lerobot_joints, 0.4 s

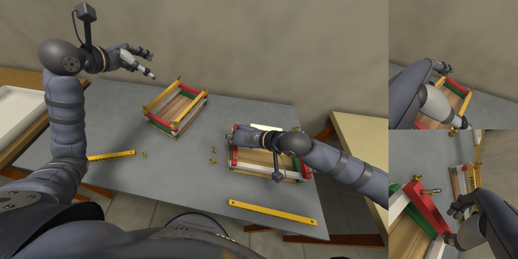R joints 45 55 -68 124 51 -41 -35, 468 -103 113, 57 4 -82, -3 100 3, 30, tips 15 24 124, 24 69 125, 7 70 126, -10 40 66, -21 39 59. L joints 30 34 6 127 51 -88 72, 535 233 361, 35 -73 -58, -91 -42 -1, 96, tips 15 12 123, 23 -106 124, 6 -106 125, -10 -40 67, -22 -39 60. Torso joints 743. Base. Camera 122 14 625, 58 11 -81, 18 -98 0
{"right_j1.pos": 45.2, "right_j2.pos": 55.3, "right_j3.pos": -67.5, "right_j4.pos": 124.4, "right_j5.pos": 50.8, "right_j6.pos": -40.9, "right_j7.pos": -34.5, "right_grip.pos": 31, "right_thumb_x.pos": 14.6, "right_thumb_y.pos": 24.4, "right_thumb_z.pos": 124.1, "right_index_x.pos": 23.8, "right_index_y.pos": 69.3, "right_index_z.pos": 125.4, "right_middle_x.pos": 6.8, "right_middle_y.pos": 69.6, "right_middle_z.pos": 125.7, "right_ring_x.pos": -10.2, "right_ring_y.pos": 40.2, "right_ring_z.pos": 65.7, "right_little_x.pos": -21.3, "right_little_y.pos": 39.4, "right_little_z.pos": 59.2, "left_j1.pos": 29.9, "left_j2.pos": 34.3, "left_j3.pos": 6.0, "left_j4.pos": 126.9, "left_j5.pos": 51.1, "left_j6.pos": -88.2, "left_j7.pos": 71.6, "left_grip.pos": 100, "left_thumb_x.pos": 15.1, "left_thumb_y.pos": 12.3, "left_thumb_z.pos": 123.0, "left_index_x.pos": 23.3, "left_index_y.pos": -105.5, "left_index_z.pos": 124.3, "left_middle_x.pos": 5.9, "left_middle_y.pos": -106.1, "left_middle_z.pos": 125.3, "left_ring_x.pos": -9.8, "left_ring_y.pos": -40.1, "left_ring_z.pos": 66.6, "left_little_x.pos": -21.7, "left_little_y.pos": -39.1, "left_little_z.pos": 60.0, "t1.pos": 743.0, "forward.pos": 0.0, "left.pos": 0.0, "turn_left.pos": 0.0}

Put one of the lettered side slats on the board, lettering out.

{"right_j1.pos": 55.3, "right_j2.pos": 60.5, "right_j3.pos": -69.3, "right_j4.pos": 123.0, "right_j5.pos": 86.0, "right_j6.pos": -48.1, "right_j7.pos": -59.0, "right_grip.pos": 31, "right_thumb_x.pos": 14.7, "right_thumb_y.pos": 24.3, "right_thumb_z.pos": 124.1, "right_index_x.pos": 23.7, "right_index_y.pos": 68.8, "right_index_z.pos": 125.3, "right_middle_x.pos": 6.8, "right_middle_y.pos": 69.7, "right_middle_z.pos": 125.7, "right_ring_x.pos": -10.3, "right_ring_y.pos": 40.1, "right_ring_z.pos": 65.7, "right_little_x.pos": -21.6, "right_little_y.pos": 39.4, "right_little_z.pos": 58.6, "left_j1.pos": 29.9, "left_j2.pos": 34.3, "left_j3.pos": 6.1, "left_j4.pos": 126.8, "left_j5.pos": 51.1, "left_j6.pos": -88.2, "left_j7.pos": 71.6, "left_grip.pos": 100, "left_thumb_x.pos": 15.0, "left_thumb_y.pos": 12.0, "left_thumb_z.pos": 123.1, "left_index_x.pos": 22.6, "left_index_y.pos": -105.6, "left_index_z.pos": 124.3, "left_middle_x.pos": 5.5, "left_middle_y.pos": -106.2, "left_middle_z.pos": 125.3, "left_ring_x.pos": -9.8, "left_ring_y.pos": -40.7, "left_ring_z.pos": 66.4, "left_little_x.pos": -21.3, "left_little_y.pos": -39.7, "left_little_z.pos": 60.8, "t1.pos": 742.9, "forward.pos": 0.0, "left.pos": 0.0, "turn_left.pos": 0.0}
